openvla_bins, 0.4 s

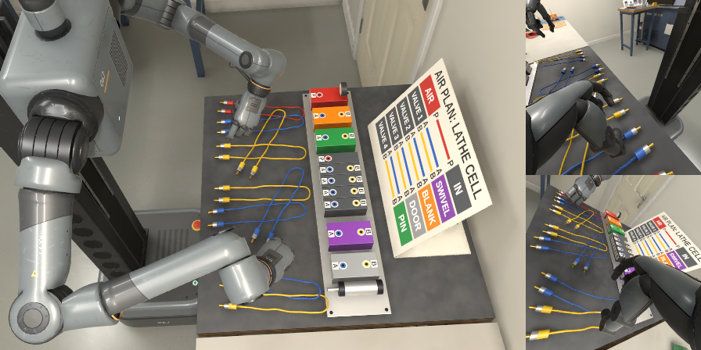R 17 209 1054, 4 54 84, 54 -72 43, 39, tips 17 9 116, 27 84 117, 6 44 75, -13 40 67. L -88 -137 1372, -41 36 84, 11 -89 44, 27, tips 17 -16 107, 27 -76 109, 6 -44 75, -13 -40 67. Base. Camera 1137, -5 -54 -84

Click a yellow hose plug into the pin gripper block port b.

128 128 128 128 128 128 103 128 128 128 128 128 128 128 128 128 128 128 128 125 145 134 128 128 129 73 128 128 128 128 128 128 128 128 128 128 128 128 128 128 128
